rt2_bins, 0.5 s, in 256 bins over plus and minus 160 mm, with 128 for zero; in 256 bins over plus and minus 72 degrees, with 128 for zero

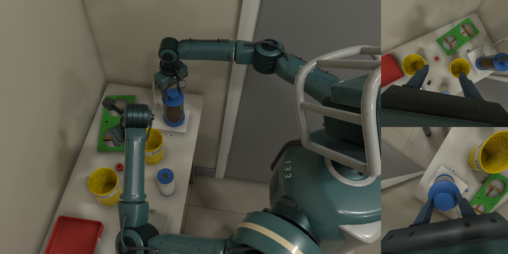R 616 -130 181, -1 0 -100, 20 98 0, 55. L 570 131 265, 42 -8 -91, -18 -98 0, 74. Base. Camera 89 439 1106, 34 -44 -83, -78 -62 1

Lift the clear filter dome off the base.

0 128 128 128 127 128 43 221 128 128 128 128 128 128 83 128 128 128
